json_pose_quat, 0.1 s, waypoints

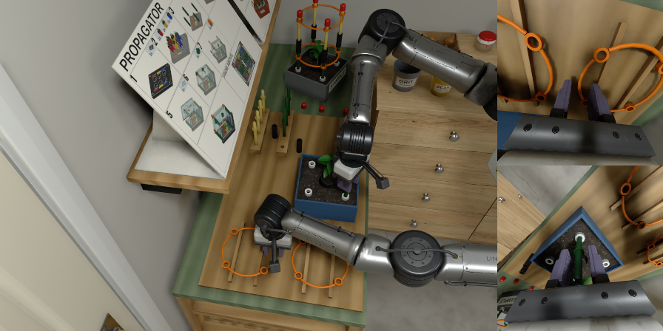R 470 -130 160, 0 0 -100, 71 71 0, 28. L 688 -1 61, 0 0 -100, 97 -26 0, 30. Base. Camera 726 545 1093, 1 -63 -77, -100 7 -7
{"right": {"position": [0.470, -0.130, 0.160], "rotation": [0.000, -0.384, -0.924, 0.002], "gripper": 0.028}, "left": {"position": [0.688, -0.001, 0.061], "rotation": [0.001, -0.793, -0.609, 0.000], "gripper": 0.030}, "base": [0.000, 0.000, 0.000]}

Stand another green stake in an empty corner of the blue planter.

{"right": {"position": [0.470, -0.130, 0.190], "rotation": [0.000, -0.379, -0.926, 0.000]}}
